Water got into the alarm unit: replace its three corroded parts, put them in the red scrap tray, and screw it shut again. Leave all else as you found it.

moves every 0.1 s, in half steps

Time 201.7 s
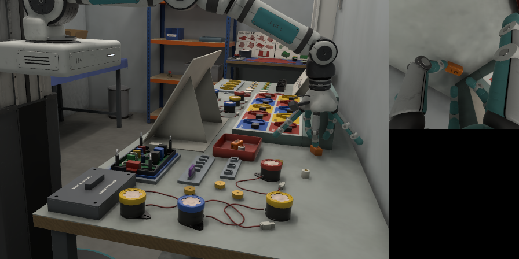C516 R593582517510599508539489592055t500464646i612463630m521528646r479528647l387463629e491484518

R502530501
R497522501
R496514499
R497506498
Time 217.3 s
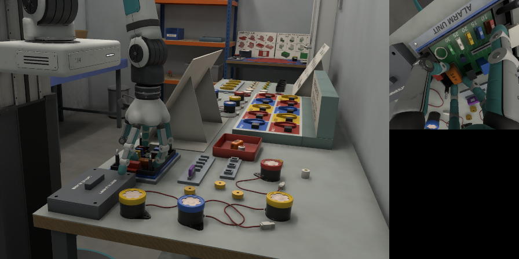C516 R475583469500600500599500486041t500471646i601468639m516521647r483524647l402468641e447424490

Rt500501500m499500500r501499500
Rt500499500m500501500r500501500
Rm501501500r500501500
Rt500499500m501501500r500501500
Rt500499500m501502500r499501500
Rt500497500m502503500r498503500
Rt500494500i503499497m504507500r497504500l495498497
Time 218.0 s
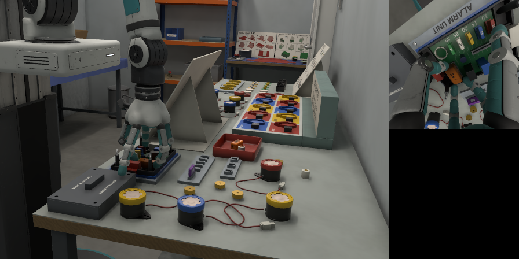C516 R475583469500600500599500486046t500468647i601468639m517523647r481526647l402468641e447424490

R497500501500502500500t500495500i505498496m504506500r497503499l490497493
Rt500498500i511496491l491497493
Rl492497493
Rl493498494
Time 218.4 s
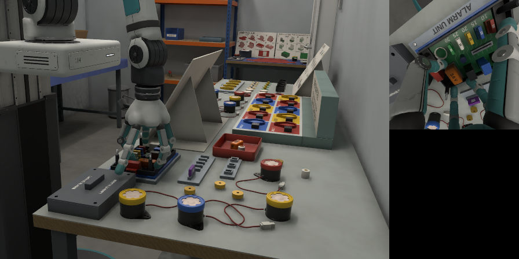C516 R475583469500600500599500485056t500464647i610464632m521529647r479529646l394465635e448424490

Rl493498494
Ri501500499l496499496
Ri501500499l498499498
R500498500500502500500l498499498
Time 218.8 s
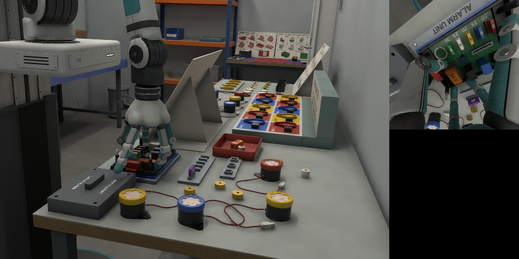C516 R475583469500600500599500485056t500464647i612464630m521529647r478529646l389464631e448424490

R502496501500504500500l497499497
R502496501500506500500l499500499
R500498500501508498500
Rl499500499
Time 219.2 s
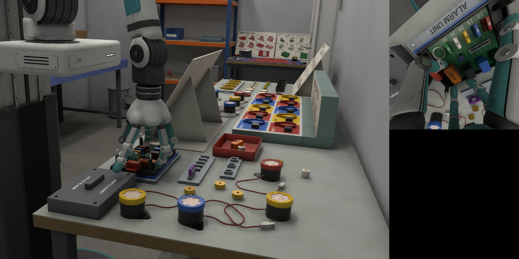C516 R475583470500600500598500480056t500464647i612464629m521529647r478529646l389464631e447424490

R498498499
Rl497499497
hold
R497496501
R497484501
R497468501
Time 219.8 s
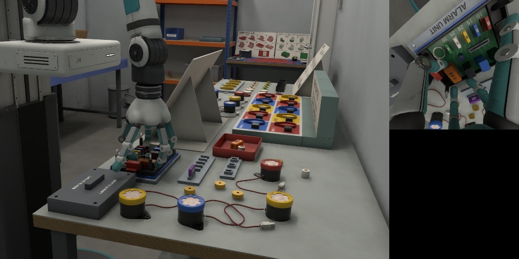C516 R475581469500600500598500480056t500464647i612464629m521529647r478529646l388464630e447423491

R498448499
R504440501t500502500m499498500r501499500l499500499
R538450494t500506500m497496500r503496500
R575470486t500509500m495493500r505493500
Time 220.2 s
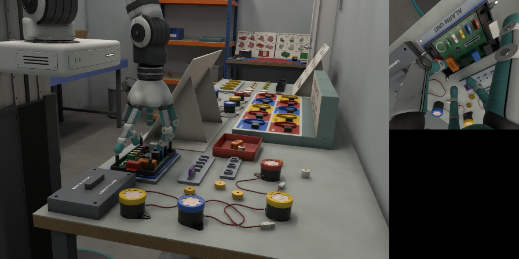C516 R478571469501600500598499480052t500466647i612464629m520527647r479528646l389464631e440418496

R603486481499502502500t500510500m494491500r506492500
R613494481t500506500m497496500r506492500l498499498
R615496482500502500500t500505500m497495500r503496500
R613498483501502498500t500501500m499499500r501500500
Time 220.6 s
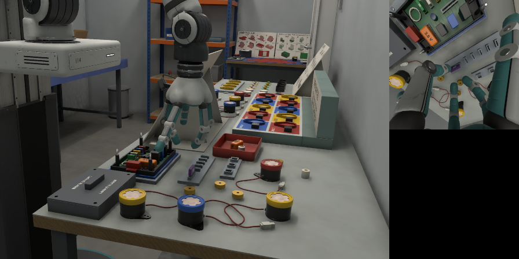C516 R502569465499600500598501479033t500476647i612464629m515520647r486520647l389464631e450424496

R614498489501504498500t500505498i498500502m497496498r502498498l500500499
R615498495t500501500i500500499m498498500r501499500l499500499
R616498500499502497500t500502499i499500500m498498499r501498499
R616498507499502497500t500503499i498501502m498498499r501498499l500500499
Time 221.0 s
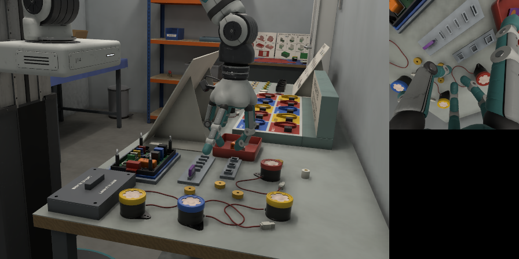C516 R527569464499600500597501477028t500479646i610464632m513518646r487519646l390464632e462434495

R616498515499504497500t500499500i504499496m500501500r500499500l496499496
R615498521i504499496m501501501r500500501l496499496
R612500524t500498501l496499496
R609502524500502500500l496498496
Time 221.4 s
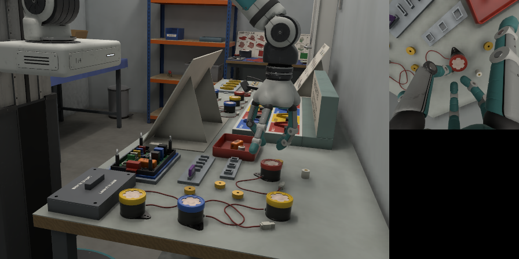C516 R552569468500600500597500475028t500478646i610465632m513518647r487518646l390465632e474447497

R601508523i502499498
R586512520499502497500
R556516514
R530516506i504499496
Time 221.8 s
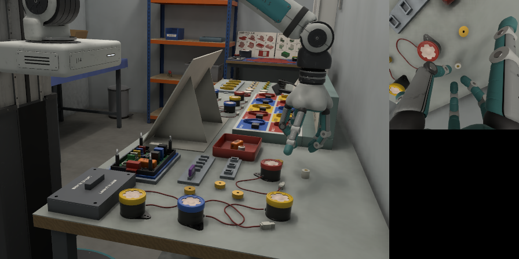C516 R570572472499600500597501474028t500478646i609464632m513518647r487518646l388463630e483463499

R512510504l499500499
hold
R498498499i502499498
hold
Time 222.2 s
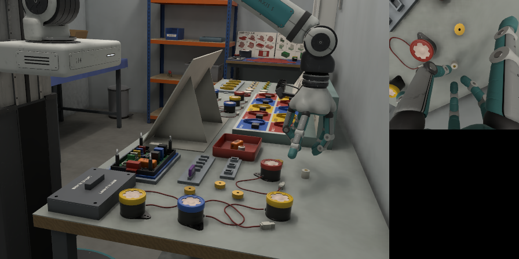C516 R572573473500600499597500474028t500478646i610465632m513518647r487518646l389464631e483466500

R498502499
R499516497i504499496
R499534497500498500500
R501548496
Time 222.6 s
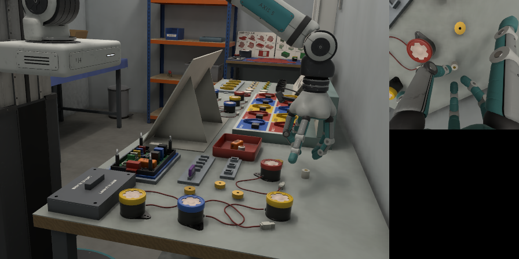C516 R572577472500600499597500475028t500478646i610464632m513518647r487518646l389464631e484469499

R499554497500498500500i503499497
R498544499
R498528499
R498512499i504499496
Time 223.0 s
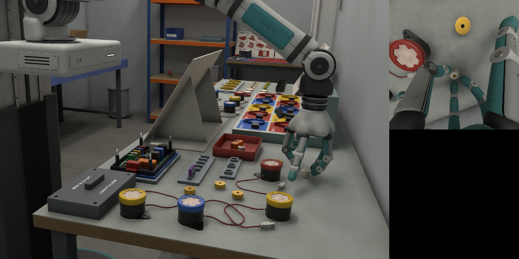C516 R572587472500600500597500475028t500478646i610464632m513518647r487518646l389464631e486476499

hold
hold
Ri502499498
Rt500501500m499498500r501499500
Rt500505500m497496500r503496500
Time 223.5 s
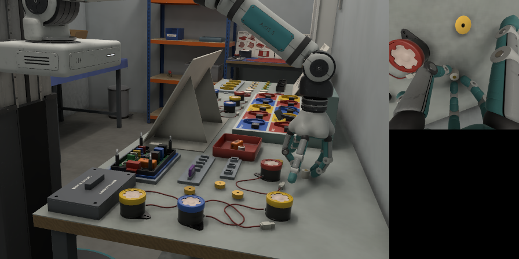C516 R572587472500600499597500475027t500479646i611464631m513517647r487518647l389464631e486476499

Rm497496500
Rt500505500m497495500r503496500
Rt500505500m496495500r503496500
Rt500501500m499499499r503496500
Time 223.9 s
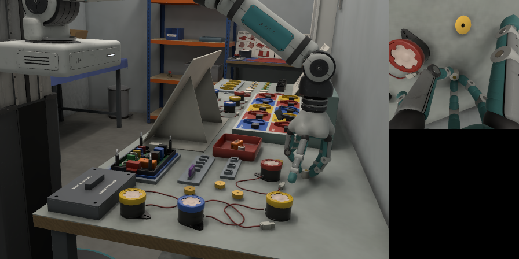C516 R572587472500600499597500475017t500484647i611464631m510514648r490513647l389464631e486476499

Rt500499500r503495500
Rt500504498m497496498r502498499l499500499
Rt500507497i499500501m496495498r501498498l501500501
Ri498501502m497496499r501499498l503501502
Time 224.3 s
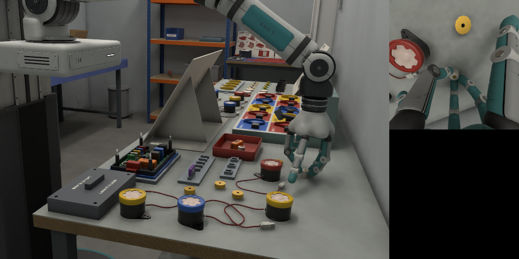C516 R572587472500600499597500475016t500484647i610464632m509513647r491512647l390464632e486476499

Rt500505498i497501502m498496498l503501502
Rt500503499m499496499l501500501
Rt500501500i501500499m499499500r500499500
Rt500500499i503499498m500501500r500500501l498499499
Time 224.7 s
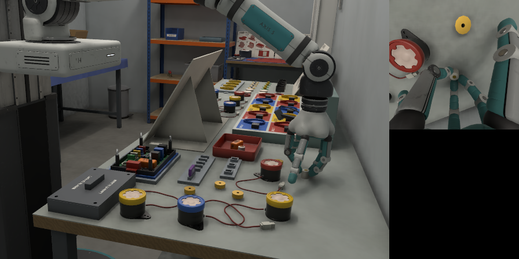C516 R572587472500600499597500475017t500483648i609465632m509514648r491513647l391464633e486476499

Rt500500499r500501500
Rt500499499m501501499r499501499
Rt500499500
Rt500497500m502503500r498503500
Rt500495500i501500499m504504500r496505500l497499498
Rt500496500i502499498m503503500r497504500l496499497
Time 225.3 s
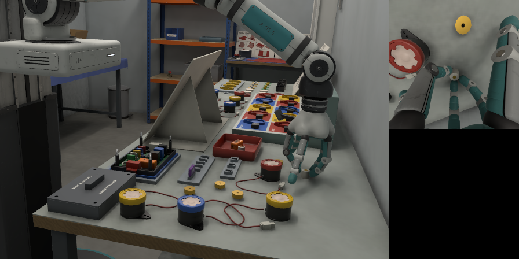C516 R572587472500600499597500475024t500480647i610464632m511517647r489516647l391464633e486476499

Rt500498500
R497494501l497499498
R497482501
R497466501i501500499
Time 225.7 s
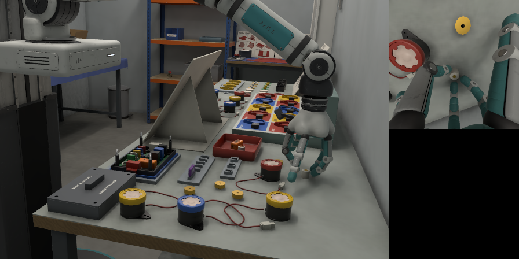C516 R572586472500600499597500475029t500478647i612464630m513518647r487518647l389464630e486475499

R497450501
R499444502l499500499
R497450501
R497464501
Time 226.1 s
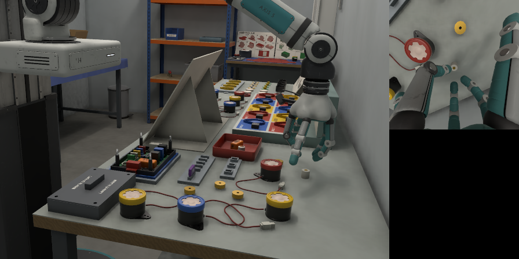C516 R572576472500600499597500475029t500478647i613464629m513518647r487518647l388463629e484468499

R498480499
hold
hold
hold
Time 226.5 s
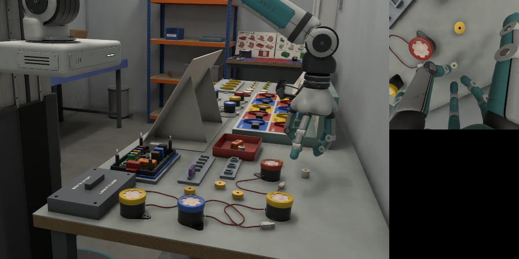C516 R572574472500600499597500475029t500478647i613464629m513518647r487518647l387463629e484467499

R496514499
R496534499
R498550499
R498552499
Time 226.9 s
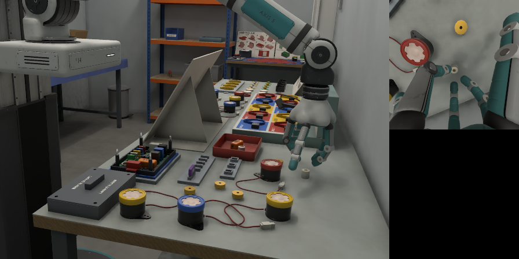C516 R572582472500600500597500475029t500478647i613464629m513518647r487518647l387463629e485471499

R497542501
R497526501
R498512499
hold
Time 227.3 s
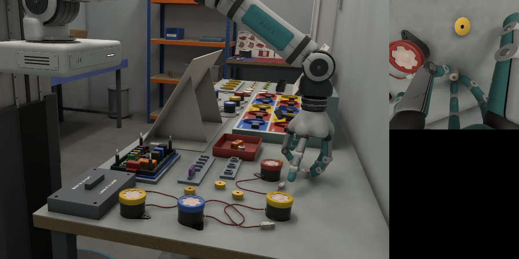C516 R572587472500600499597500475029t500478647i613464629m513518647r487518647l387463629e486476499

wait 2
Rt500504500m497496500r502497500
Rt500506500m496495500r503496500
Rt500506500m496495500r503496500
Rt500506500m496494499r503496500
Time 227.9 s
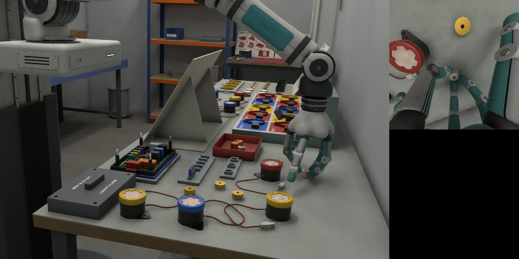C516 R572587472500600499597500475020t500483647i613464629m510514647r489515647l387463629e486476499

Rt500506500m496494499r503496500
Rt500501499m499498499r502497500
Rt500505497i498500501m497496497r502497498l501500501
Rt500506496i495502505m496495496r503496497l504501504
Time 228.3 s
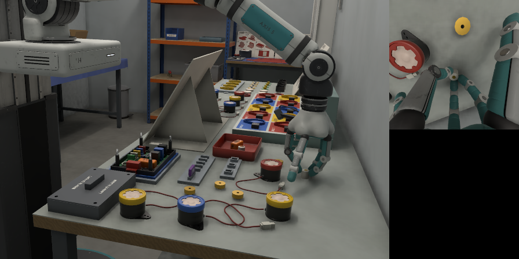C516 R572587472500600499597500475016t500484648i612464630m509513648r490513648l387463629e486476499

Ri494502505m497495497l505502505
Rt500505497i494502505m498496498r502498498l506502505
Rl506502505
Rt500502499i500499500m499498499r501499499l501500501
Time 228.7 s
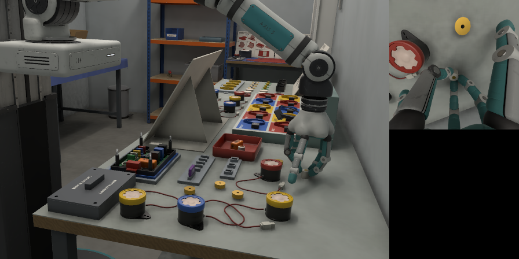C516 R572587472500600499597500475016t500484647i606466635m509513647r490513647l394466635e486476499

Rt500500501i503499498m499500500r500499500l496499497
Rm500501500r500500501
Rt500499500r500501500l498499498
Rt500499499m501501500r500501500
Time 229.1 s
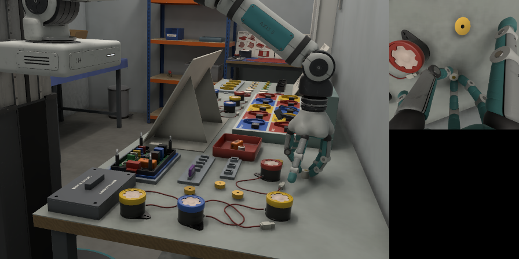C516 R572587472500600499597500475019t500483648i609465633m509514648r489514647l391465632e486476499

Rt500498499r499501499
Rt500495499m503504499r497504499
Ri502499498m503504499l498500498
Ri503499497r498503500l497499498
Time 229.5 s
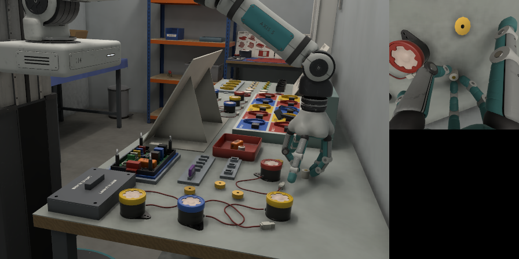C516 R572587472500600499597500475027t500478647i609464633m512517647r487517646l390464631e486476499

Ri503499497
R497490501i504499496m501500500
R497474501
R498456499l498500498
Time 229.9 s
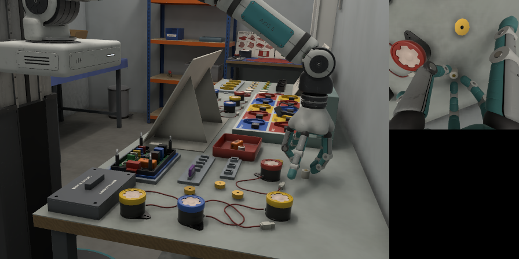C516 R572584472500600499597500475028t500478647i610464632m513518647r487518646l389464631e486474499

R498444499
R496448499
R497456501l497499497
R498472499
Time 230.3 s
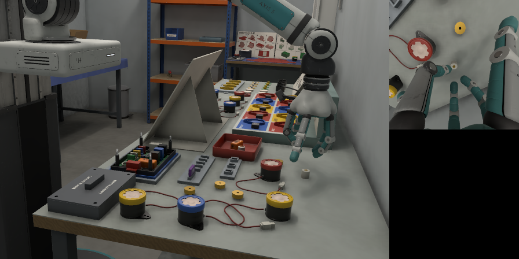C516 R572574472500600499597500475028t500478647i610464632m513518647r487518646l389464631e484467499

R498488499
hold
Rl498499498
hold
R496506499
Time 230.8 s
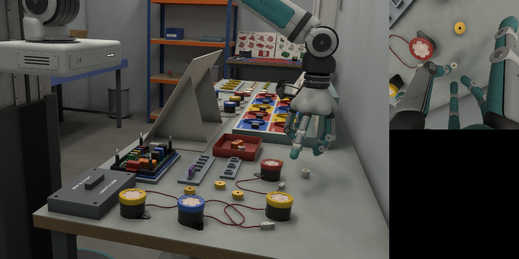C516 R572574472500600499597500475028t500478647i610464632m513518647r487518646l387463629e484467499

R496524499l500500499
R497542498500498500500
R498552499
R498548499l498499498
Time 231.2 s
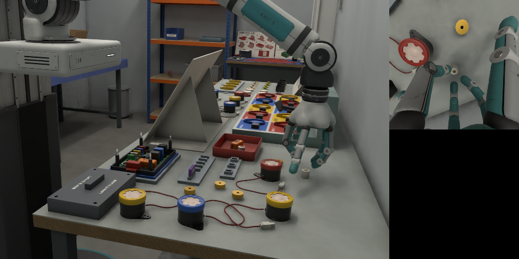C516 R572583472500600499597500476028t500478647i610464632m513518647r487518646l391465632e485472499

R497536501l498499498
R498520499
Rl496499496
Rl496499496
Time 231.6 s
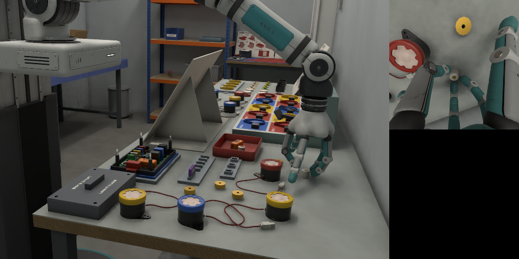C516 R572587472500600499597500476028t500478647i610464632m513518647r487518646l390464632e486476499

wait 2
R497498501t500504500i503499497m498497500r502498500l497499497
Rt500505500m497496500r503496500
Rt500505500m497496500
Rt500505500m497495500r503496500
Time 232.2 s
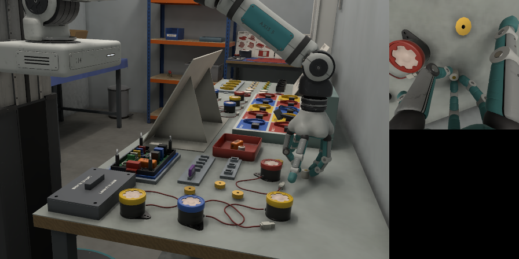C516 R572587472500600499597500476020t500482647i610464632m511515647r489515647l390464631e486476499

Rt500505500m497495500r503496500
Rt500501500m498497500r503496500
Rt500503498i502499498m498497498r502498498l498499498
Rt500505496i499500501m497496496r502497497l501500501
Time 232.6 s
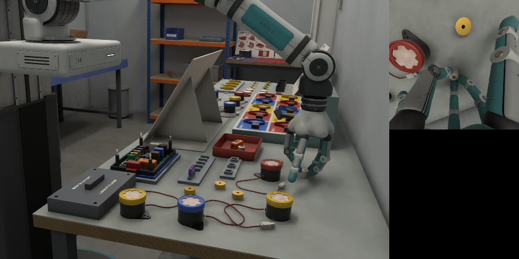C516 R572587472500600499597500476016t500484647i610464632m510512647r490513647l390464631e486476499

Ri497501502m497497497l503501503
Ri496501503l504501504
Ri497501503l504501503
R498488499t500504498i494502504l503501503
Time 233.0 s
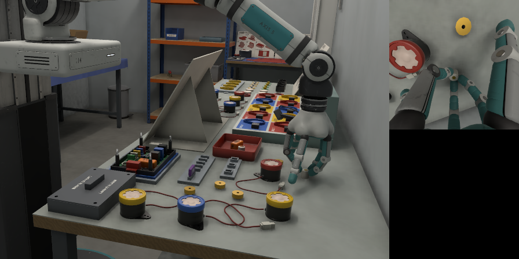C516 R572587472500600499597500476016t500484646i606466635m509513647r490513646l395466636e486476499

R498470499
R486444500
R466422503i496501503
R441420505500498500500i497501502l501500501
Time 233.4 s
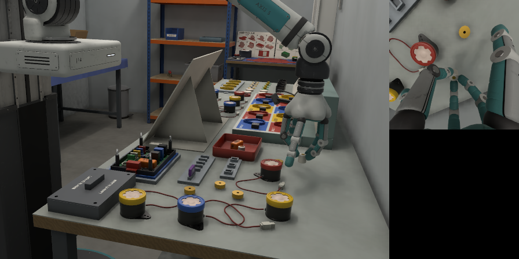C516 R568575473500600499597499476016t500484646i600467639m509513647r490513646l395466636e483465499

R414436509502496501500
R394454509502494501500
R384468510500494500500
R377478510500494500500
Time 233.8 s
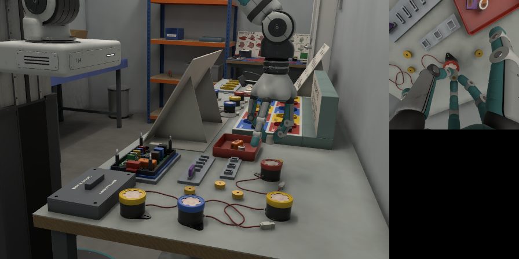C516 R546566475501600499598499481016t500484646i598468641m509513647r490513646l397466637e471442501

R374486510501494503500
R373492512501494503500
R374496513501494503500
R374498513502494501500
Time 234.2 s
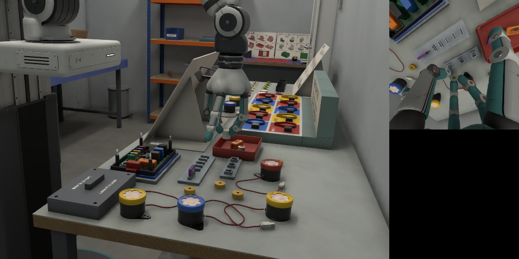C516 R519565478501600499599499485016t500484646i598468641m509513647r490513646l397466637e458427503

R376500511502494501500
R374500510499494502500
R374502510499494502500
R377504513502494501500
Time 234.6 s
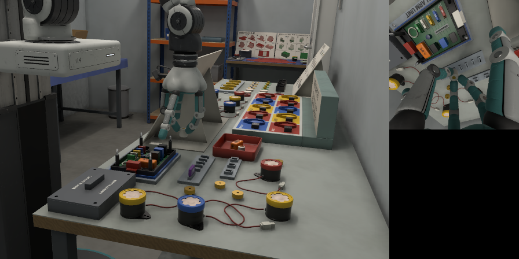C516 R493565480501600499599499490016t500484646i598468641m509513647r490513646l397466637e445417504

R388504510502496501500
R408506510
R435508506499498502500
R462508503
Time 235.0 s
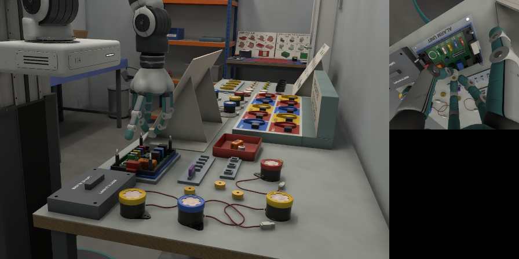C516 R475567482501600500600499492016t500484646i598468641m509513647r490513646l397466637e436413505

R483504500
hold
hold
hold
B496495500
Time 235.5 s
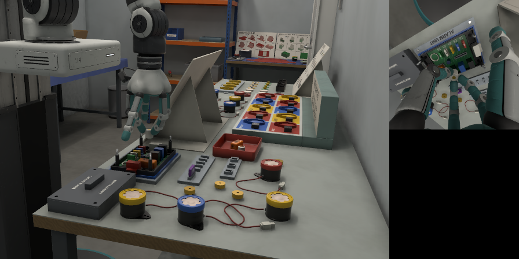C516 R474567482500600500600500492016t500484646i598468641m509513647r490513646l397466637e436413505

B488485500
B480475500
B476471500
B479475500
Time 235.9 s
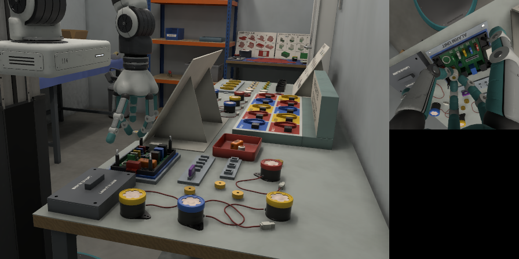C516 R465567475500600500600500492016t500484646i598468641m509513647r490513646l397466637e426413498

B488486500
hold
hold
Rt500503499m498496498r503497498l499500499
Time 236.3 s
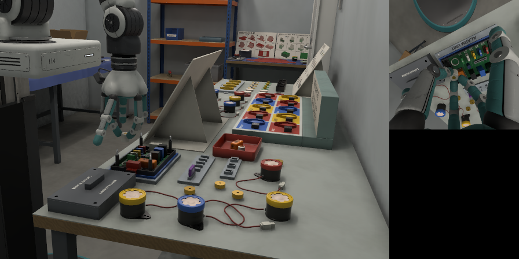C516 R461567473500600500600500492016t500484646i598468641m509513647r490513646l397466637e423413495

hold
hold
R496516499t500504498l502501501
R497536501
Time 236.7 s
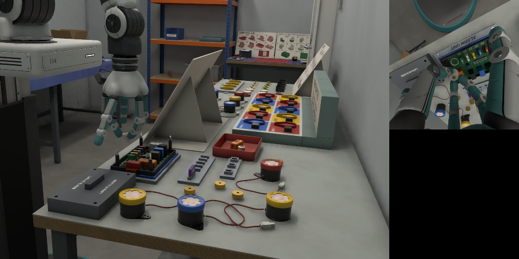C516 R461567473500600500600500492016t500484647i598468641m510512647r490513646l396466637e424414495

R498548499l504501502
R498548499l504501503
R498542499
R497532501
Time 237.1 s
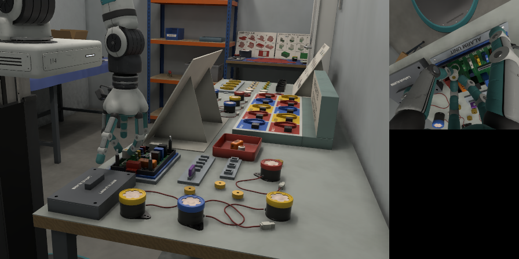C516 R461579473500600500600500492016t500484647i598468641m510512647r490513646l401468640e433420490

R497518501
Rl499500499
hold
hold
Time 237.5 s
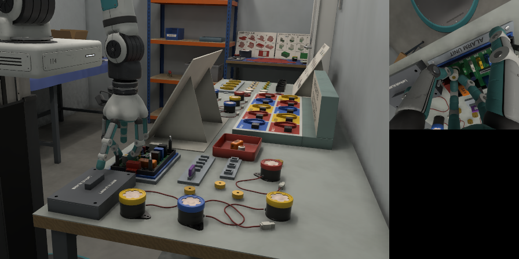C516 R461581473500600500600500492016t500484647i598468641m510512647r490513646l401468640e435421488

R502500501l501500500
R503502502
R501502503
hold
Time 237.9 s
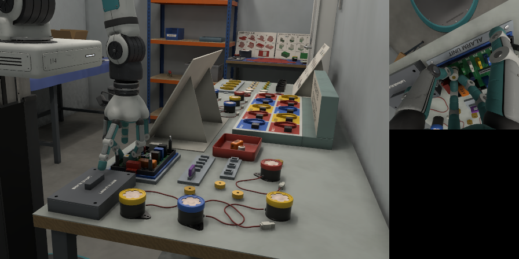C516 R462582473500600500600500492016t500484647i598468641m510512647r490513646l402468640e435422488

hold
R497500498
R498500499
R499500502
R499500502
